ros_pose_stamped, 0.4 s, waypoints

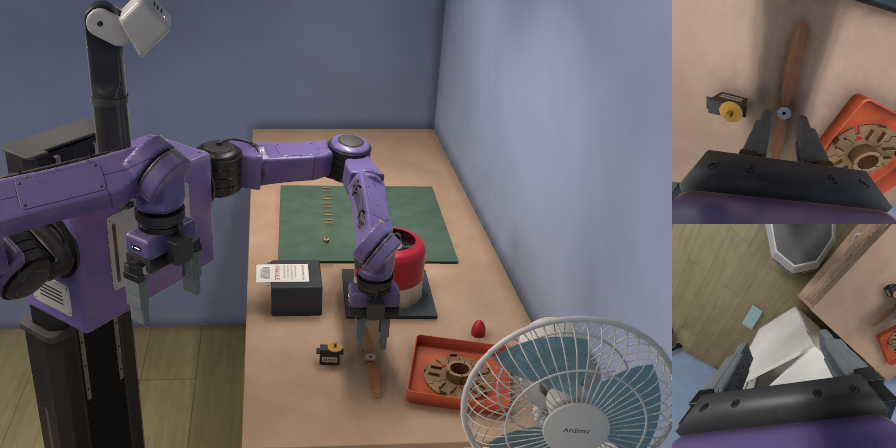R 374 -199 1138, 0 0 -100, 0 100 0, 94. L 461 248 851, 0 0 -100, 77 63 0, 35. Base. Camera 1163 -920 1803, -50 74 -45, 82 58 3
right_pose: {position: {x: 0.3745, y: -0.1994, z: 1.1375}, orientation: {x: -0.001, y: 1.000, z: 0.000, w: 0.001}}
right_gripper: {position: 0.0940}
left_pose: {position: {x: 0.4609, y: 0.2482, z: 0.8506}, orientation: {x: 0.428, y: 0.904, z: -0.001, w: 0.001}}
left_gripper: {position: 0.0353}
base: {forward: 0.0000, left: 0.0000, turn_left: 0.000}

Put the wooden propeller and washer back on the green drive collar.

right_pose: {position: {x: 0.3746, y: -0.1992, z: 1.1375}, orientation: {x: -0.001, y: 1.000, z: 0.000, w: 0.001}}
left_pose: {position: {x: 0.4612, y: 0.2482, z: 0.8144}, orientation: {x: 0.428, y: 0.904, z: -0.001, w: 0.000}}
base: {forward: -0.0003, left: 0.0000, turn_left: 0.000}
